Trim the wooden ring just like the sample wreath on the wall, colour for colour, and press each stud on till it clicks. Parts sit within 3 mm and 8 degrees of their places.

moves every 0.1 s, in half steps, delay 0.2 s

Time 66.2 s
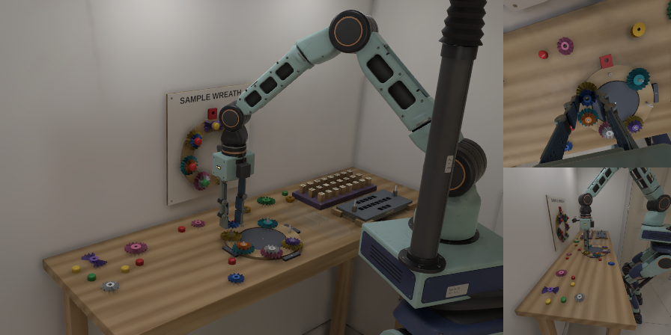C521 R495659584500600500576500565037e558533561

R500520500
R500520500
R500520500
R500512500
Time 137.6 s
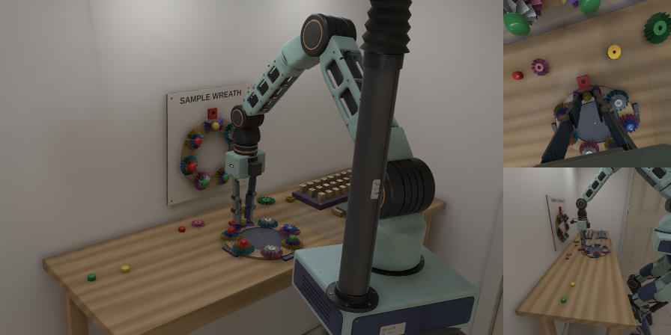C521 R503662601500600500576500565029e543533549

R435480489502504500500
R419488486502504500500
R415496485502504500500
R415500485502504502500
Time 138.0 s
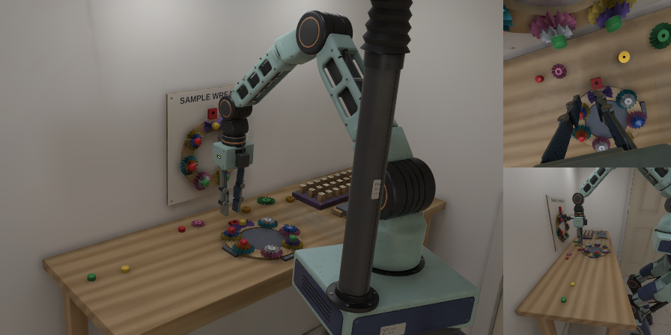C521 R490657599499600501578500563029e538534546

R415502487502504502500
R417506488502504502500
R425516487502504502500
R439526489500504502500
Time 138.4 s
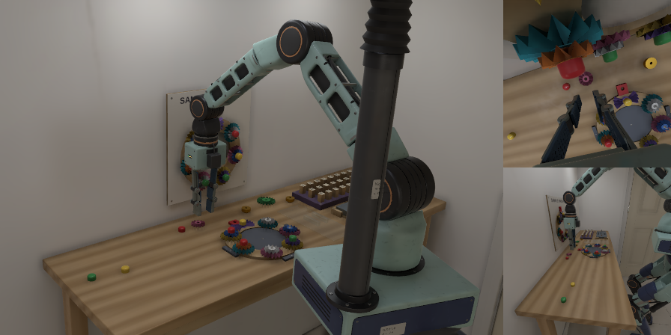C521 R471657596498600502580500560029e527539545

R458528495500504500500
R476522498
R490512498
R500502500
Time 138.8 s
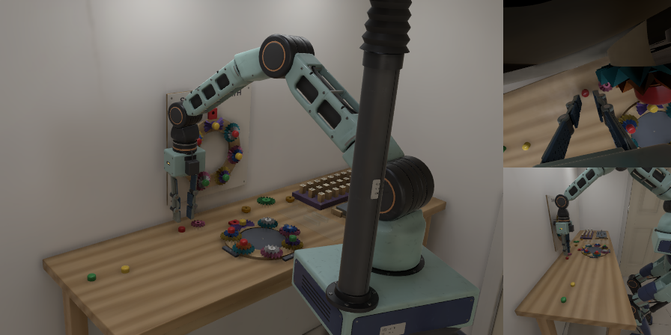C521 R461662594499600502581500558029e520546545

hold
hold
R500512500
R500522500
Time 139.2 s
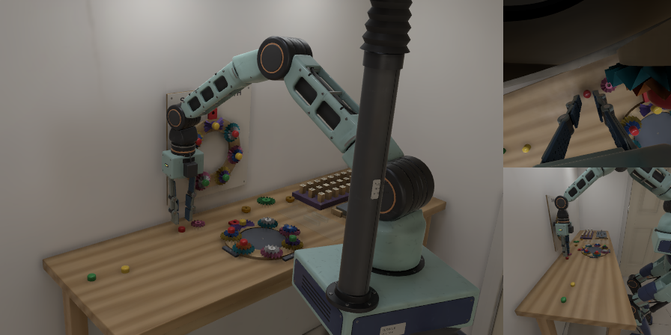C521 R461663594498600503581500558029e520546545

R500528500
R500526500
R500518500
R500508500
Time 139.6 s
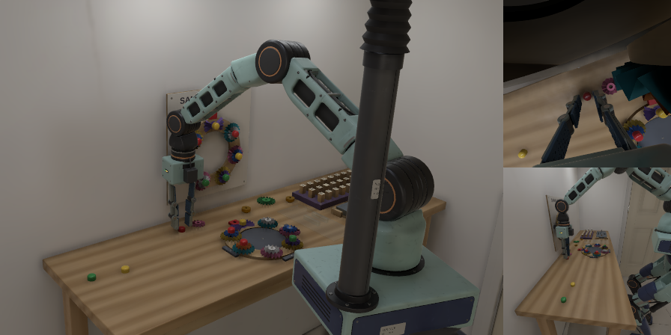C521 R461668594499600502581500558029e519549547

hold
hold
R500500500500500500471
hold
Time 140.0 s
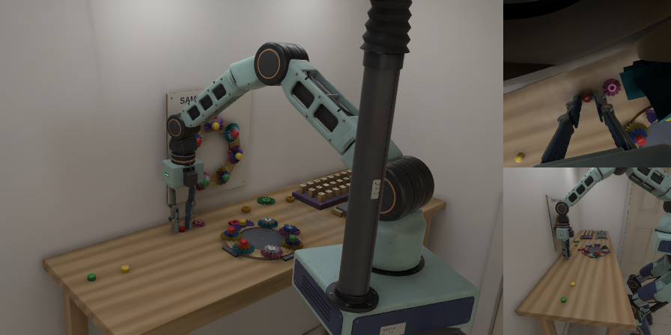C521 R461669594498600503581500558029e519549547

hold
hold
hold
hold
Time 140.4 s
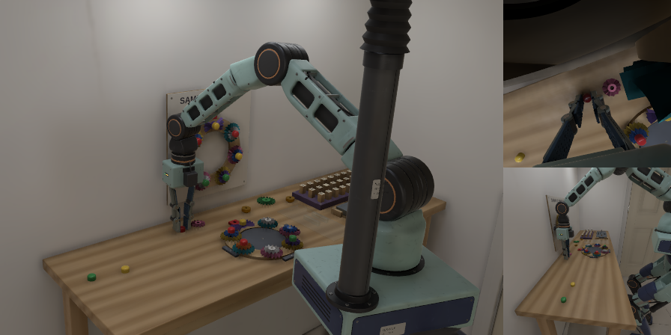C521 R461669594498600503581500558019e519549547

R500496500
R500476500
R504456501
R520448503
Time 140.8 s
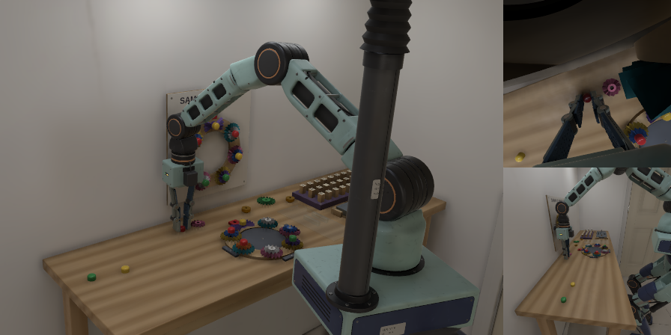C521 R461667594498600503581500558019e519548546

R541454507500498500500
R569466514500496500500
R590478518500496500500
R598492519498496500500
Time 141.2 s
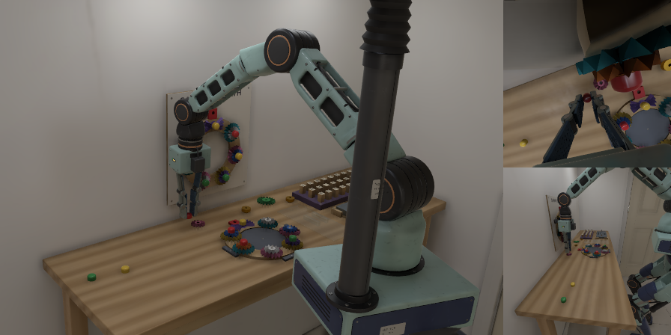C521 R470657596498600503580500559019e527539545

R598498519498496500500
R600500519
R602500520500496498500
R599500517
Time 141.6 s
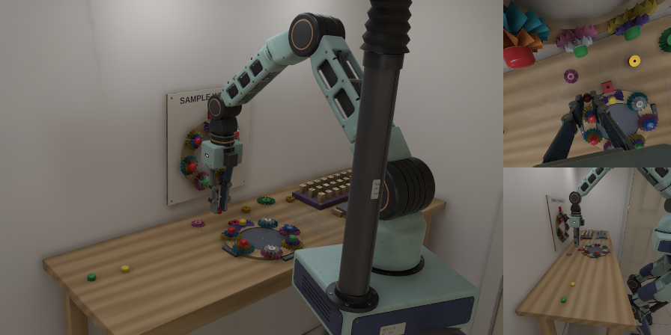C521 R492656600497600503579500561019e539532546

R598502519500496500500
R590504518500496500500
R578508516
R553510511498498498500
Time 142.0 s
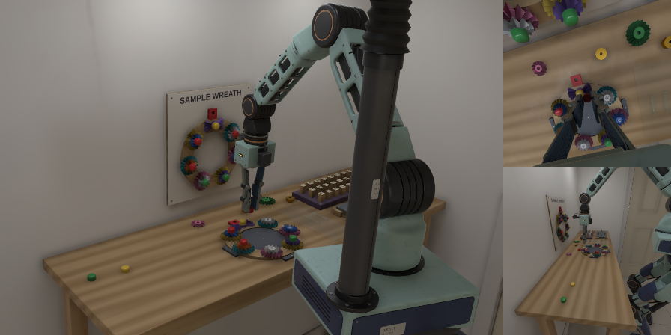C521 R513657604497600503577500564019e551528547

R534510506
R514506502
hold
R500500500
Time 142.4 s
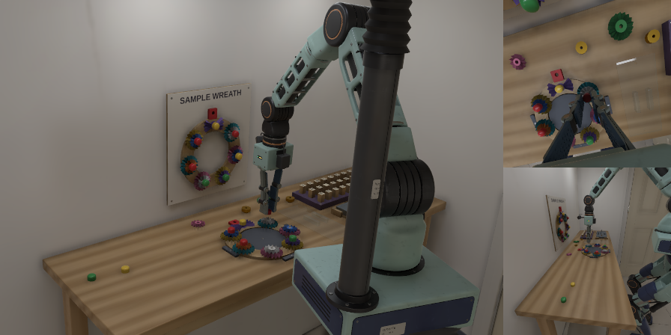C521 R521658606498600502576500565019e554528548

hold
hold
R500506500
R500514500
R500518500
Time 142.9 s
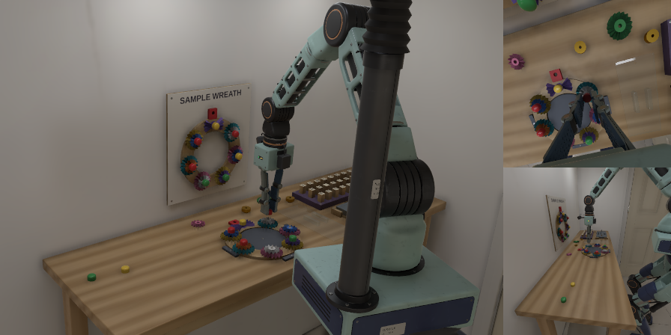C521 R521659606498600502576500565019e554528548

R500518500
R500518500
R500518500
R500518500
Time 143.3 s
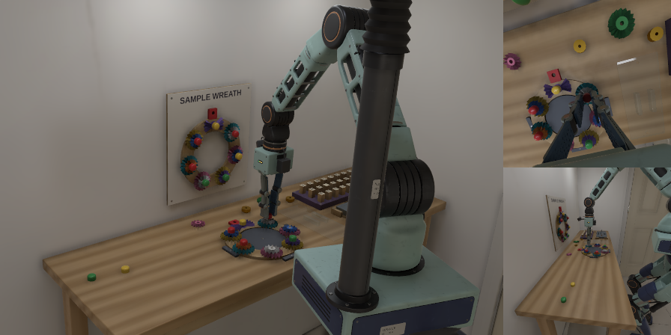C521 R521662606498600502576500565019e553530550

R500528500
R500528500500500500500
R500526500
R500516500
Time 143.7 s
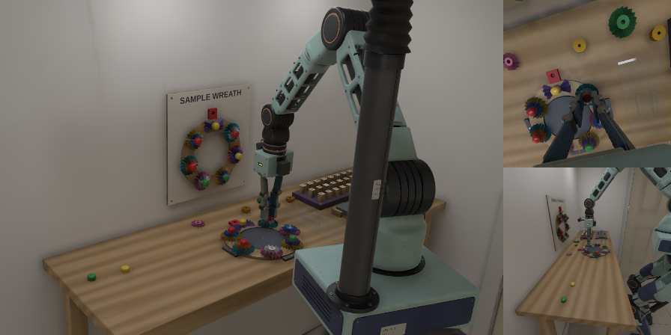C521 R521663606498600503576500565019e553531551

R500508500
R500506500
R500504500
hold
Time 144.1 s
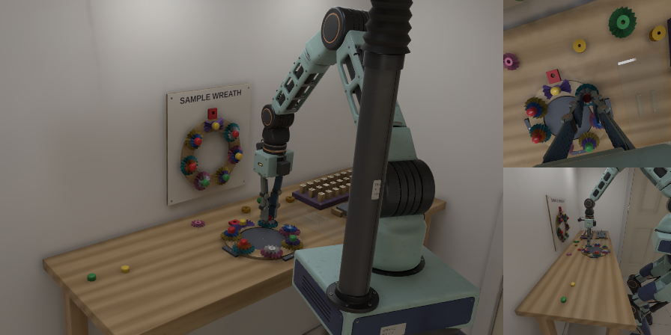C521 R521663606498600503576500565019e553530550

hold
R500500500
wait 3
R500500500500500500510
hold
hold
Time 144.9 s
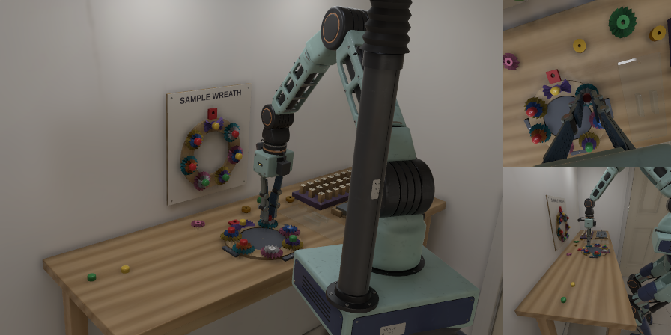C521 R521663606498600503576500565022e553530550

hold
R500494500
R500478500
R493466495
